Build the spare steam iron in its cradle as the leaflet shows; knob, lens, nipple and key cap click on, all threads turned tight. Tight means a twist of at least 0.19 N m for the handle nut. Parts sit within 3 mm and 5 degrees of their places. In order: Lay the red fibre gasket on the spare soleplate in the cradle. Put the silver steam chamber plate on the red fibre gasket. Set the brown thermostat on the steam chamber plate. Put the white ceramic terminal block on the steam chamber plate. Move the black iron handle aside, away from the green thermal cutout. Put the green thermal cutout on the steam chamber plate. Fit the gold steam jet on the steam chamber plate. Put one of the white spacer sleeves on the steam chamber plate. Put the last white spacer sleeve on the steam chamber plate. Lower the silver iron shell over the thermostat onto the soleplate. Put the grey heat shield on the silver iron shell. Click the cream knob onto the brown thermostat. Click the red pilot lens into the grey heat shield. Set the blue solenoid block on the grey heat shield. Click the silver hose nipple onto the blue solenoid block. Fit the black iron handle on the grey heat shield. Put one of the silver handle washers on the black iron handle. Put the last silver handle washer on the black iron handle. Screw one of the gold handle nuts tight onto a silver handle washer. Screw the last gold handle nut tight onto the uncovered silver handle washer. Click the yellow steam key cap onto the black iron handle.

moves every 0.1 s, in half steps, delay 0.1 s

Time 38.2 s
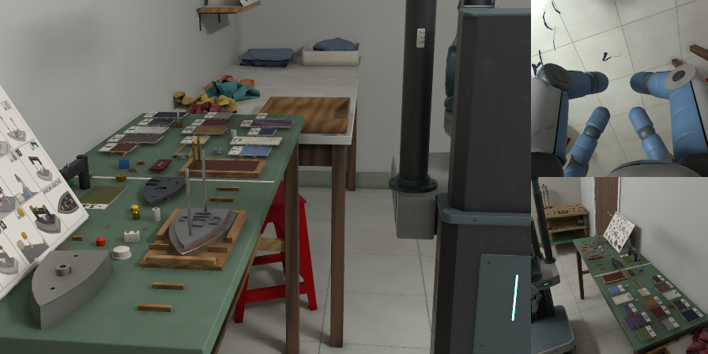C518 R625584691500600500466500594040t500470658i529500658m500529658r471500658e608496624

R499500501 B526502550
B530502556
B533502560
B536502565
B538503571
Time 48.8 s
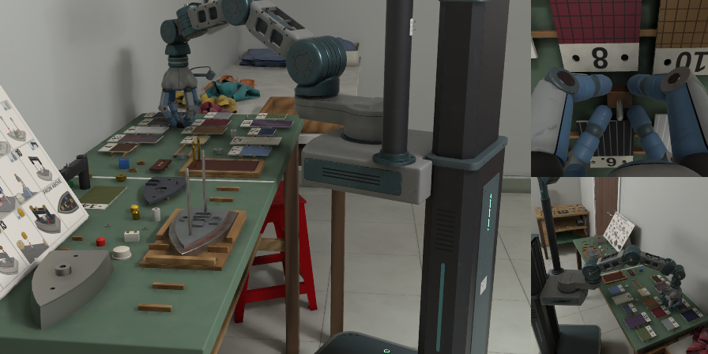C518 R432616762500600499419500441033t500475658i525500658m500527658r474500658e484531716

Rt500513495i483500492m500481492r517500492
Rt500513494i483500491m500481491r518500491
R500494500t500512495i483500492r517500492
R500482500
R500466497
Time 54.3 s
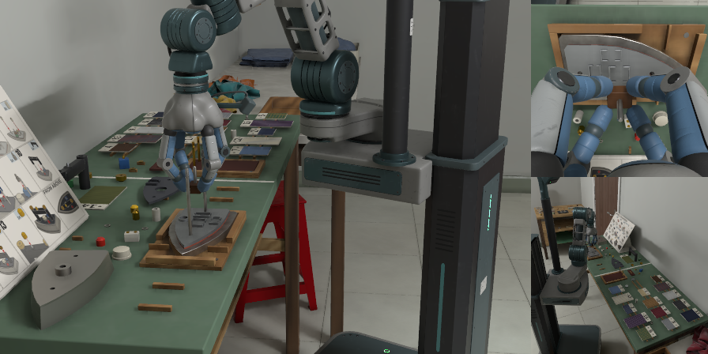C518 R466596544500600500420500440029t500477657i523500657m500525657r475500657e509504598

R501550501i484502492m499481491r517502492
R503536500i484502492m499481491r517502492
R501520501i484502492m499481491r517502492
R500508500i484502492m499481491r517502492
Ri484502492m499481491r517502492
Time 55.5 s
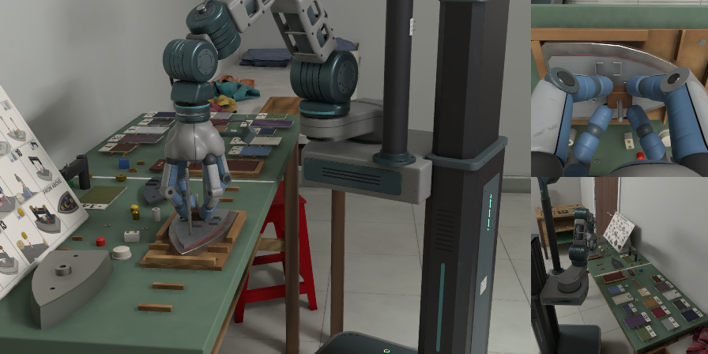C518 R466606544500600499420500440029t500477657i524500657m500525657r475500657e506507595

R499506501i484502492m498481491r517502492
R496504501i484502492m498481491r517502492
R496504501i484502492m498481491r518502492
R499504501i484502492m498481491r518502492
R501506501i484502492m498481491r518502492
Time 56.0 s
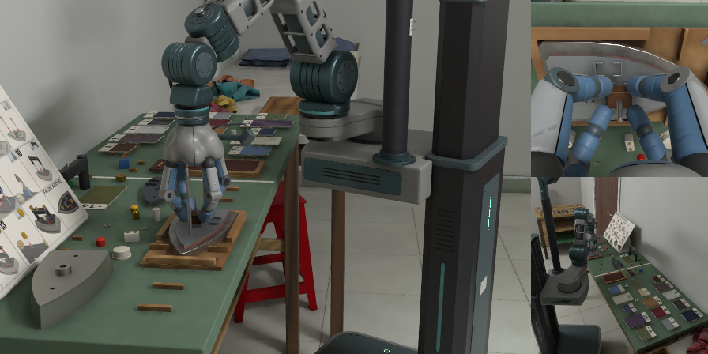C518 R466608544500600499420500440029t500477657i523500657m500525657r475500657e505507594

R503506500i484502492m498481491r518502491
Ri484502492m498481491r518502491
R500500500i484502492m498481491r518502491
Ri484502492m498481491r518502492
Ri484502492m498481491r518502492
Rt500505498i492501496m499490496r509501496
Rt500500499i501500500m500499500r500500499
Rt500498500i502500500m500502500r498500500
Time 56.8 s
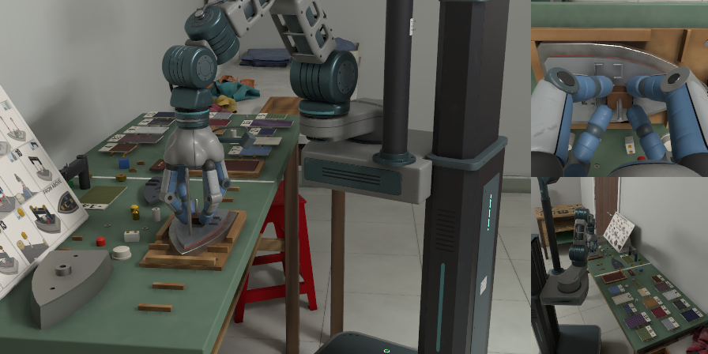C518 R466609544500600499420500440029t500477657i524500657m500525657r475500657e505508594

Rt500497500i502500500m500503500r497500500
Rt500498500
Ri501500500r499500500
R500492500t500499500m500499500r501500500
R500476500t500499500i501500500m500499500r501500500
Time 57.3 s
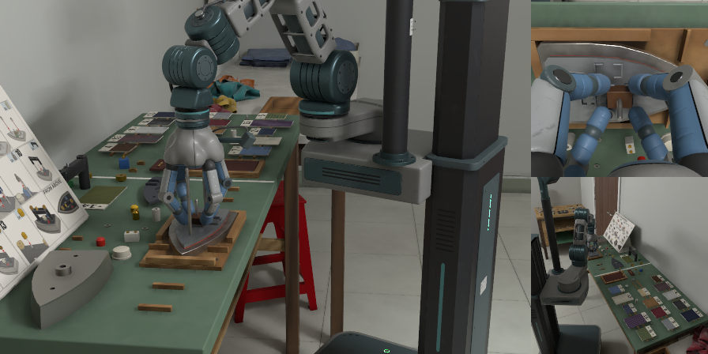C518 R466609544500600499420500440036t500473657i526500657m500528657r472500657e505508594

R503456500t500499500i501500500m500500501r500500501
R507434499i501500500m500501500
R507412499
R507392502
R503388503
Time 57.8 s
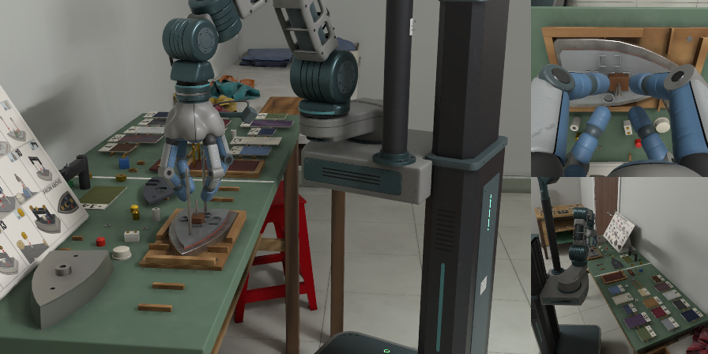C518 R467595544500600499420499440037t500472657i528500657m500528657r472500658e508504598

R497396503i501500500
R494418500
R493444498
R496470498
R497488500
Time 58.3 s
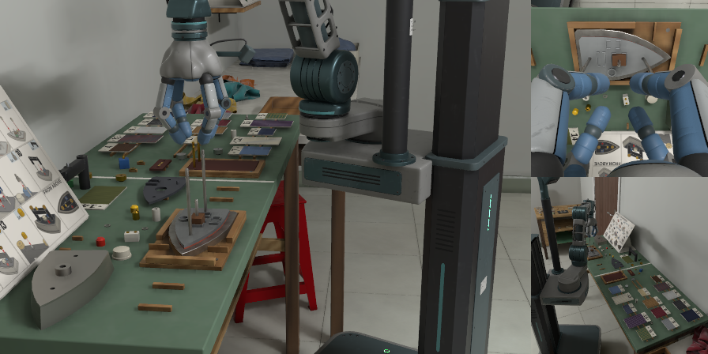C518 R466571544500600499420499440037t500472657i528500657m500528657r472500658e511502602

hold
R500500500
hold
B498500504
B492500515
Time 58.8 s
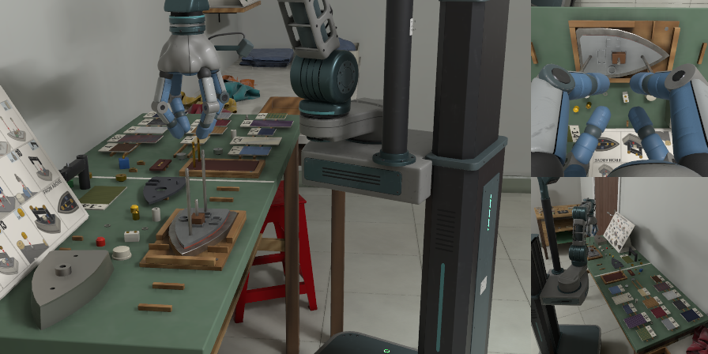C518 R466569544500600499420500440037t500472657i528500657m500528657r472500658e511502601

B483500531
R506500495 B474499547
B468498559
R506498497 B464498565
B462498567
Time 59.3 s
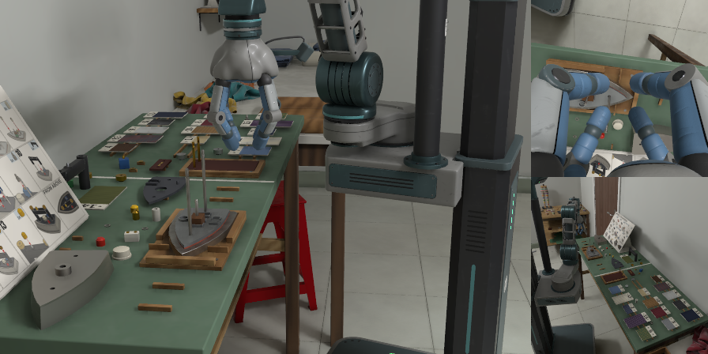C518 R495570522500600499431500428037t500472657i528500657m500528657r472500658e526502588

B462498567
B464498564
B469498556
B475499543
B483499527
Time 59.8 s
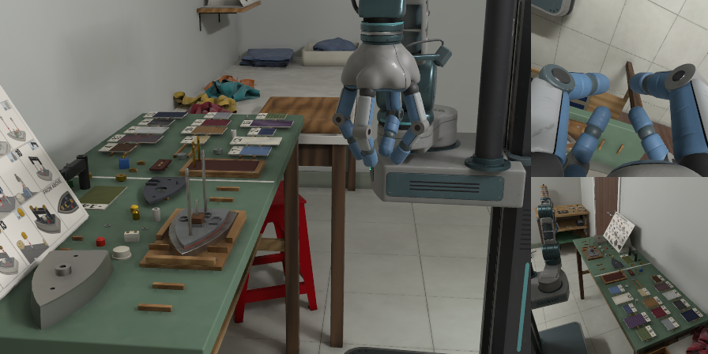C518 R543569499500600500450500413037t500472657i529500657m500528657r472500658e559502570

R494500503 B492499512
R491500502 B498500506
B500500511
B501500524
R507500499 B501500536
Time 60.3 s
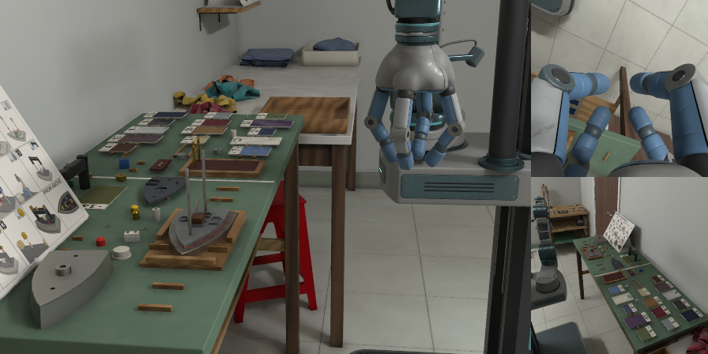C518 R552569495500600499455500411037t500472657i529500657m500528657r472500658e567502566

B500500545
B500500552
R503500500 B500500560
B500500566
B500500571
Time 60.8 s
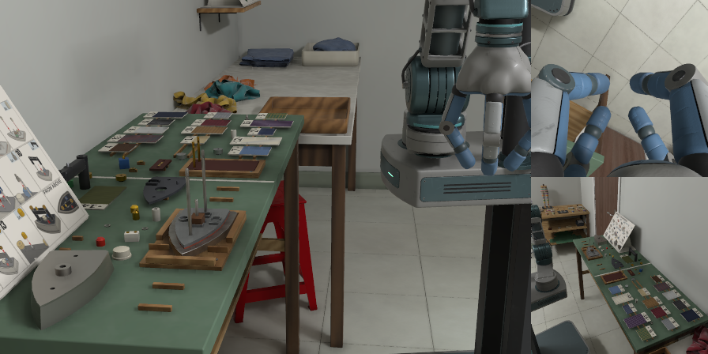C518 R581570487501600499473500404037t500472657i529500657m500528657r472500658e580502561

B500500575
B500499578
B500499579
B500499578
B500499575
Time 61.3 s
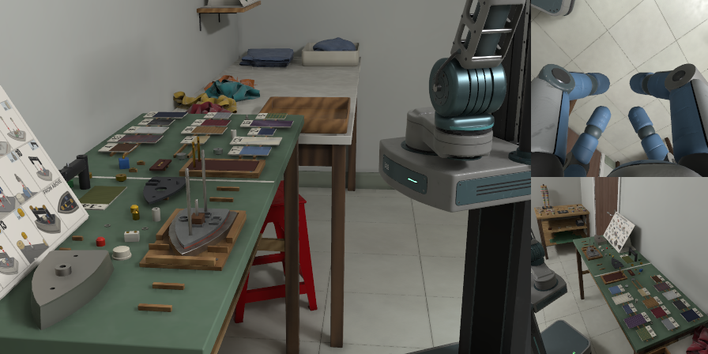C518 R624570486500600500502500400037t500472657i529500657m500528657r472500658e601502556

B500499571
B500499567
B500499560
B500499552
B500499543
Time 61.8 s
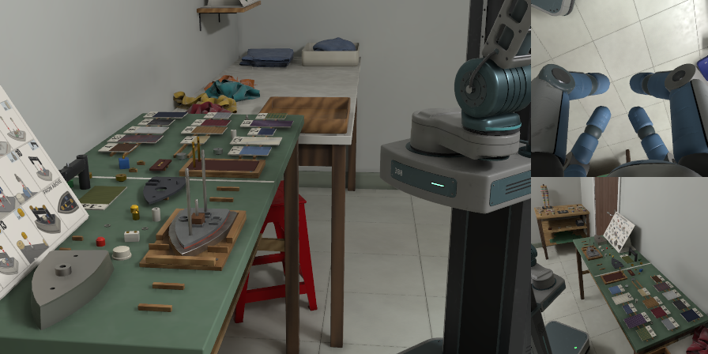C518 R660570496500600500528500404037t500472657i529500657m500528657r472500658e621502558

B501499534
B501499524
R496500498 B500499514
B501499503
B504499492
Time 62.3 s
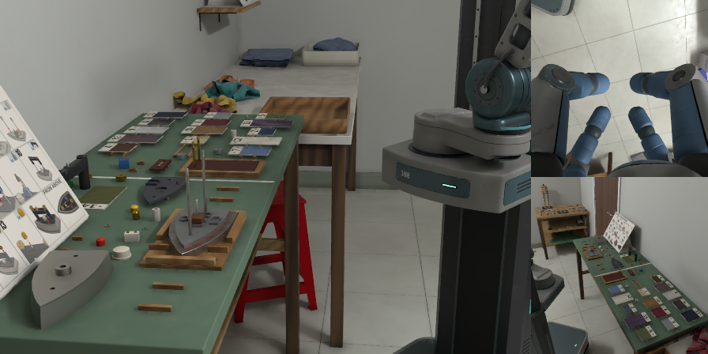C518 R673570502500600500537500407037t500472657i529500657m500528657r472500658e629502560

B508499481
B513499472
R496498498 B517499464
R495498497500502500500 B521499456
B525498448
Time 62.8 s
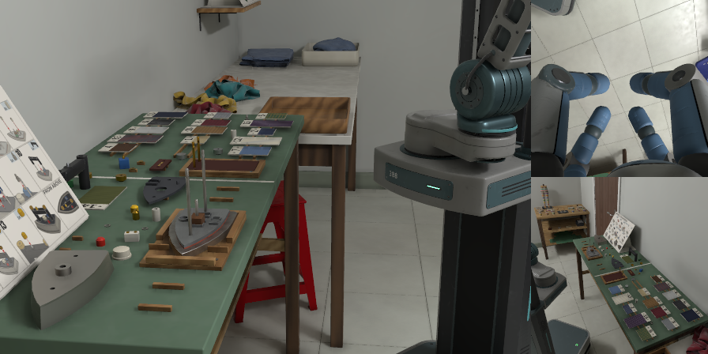C518 R653569491500600500527500404037t500472657i529500657m500528657r472500658e618502555

R497500500 B528498442
B531498438
B533498433
B534498428
B534497425
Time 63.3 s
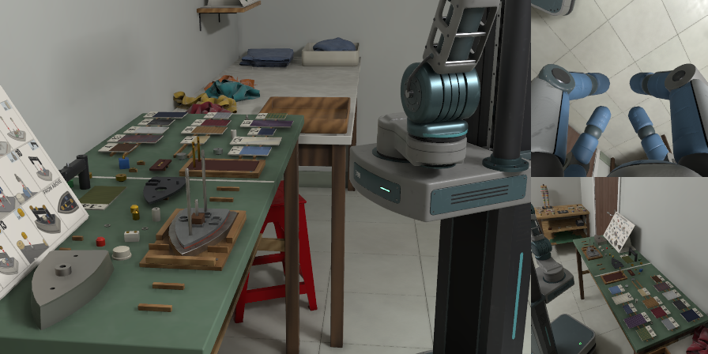C518 R601569474500600500501500400037t500472657i529500657m500528657r472500658e586502544

R499500501 B535497424
B534497427
B533498430
B531498434
B528498439
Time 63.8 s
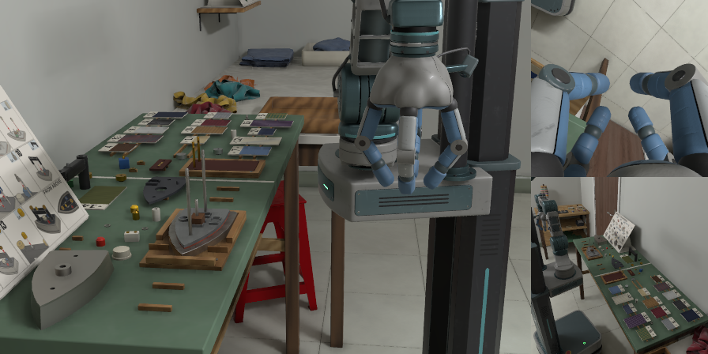C518 R540570471500600500472500404037t500472657i529500657m500528657r472500658e545502543

B525498445
B522499454
R503498500 B519499463
B514499470
R503500500 B509499479
